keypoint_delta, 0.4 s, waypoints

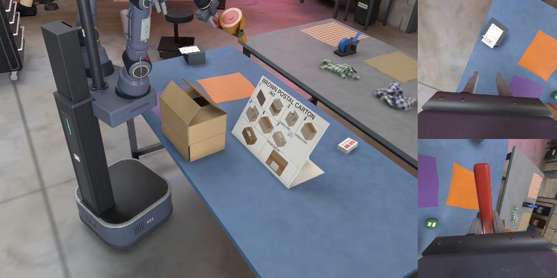R 35 676 1782, 40 82 42, 56 -58 60, 22. L -250 730 2083, 18 97 19, 73 -1 -68, 40. Base. Camera 1083, 0 61 79, 100 -1 0

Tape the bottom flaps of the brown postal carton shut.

R500500500514487513489512487 L501500500 B395512475
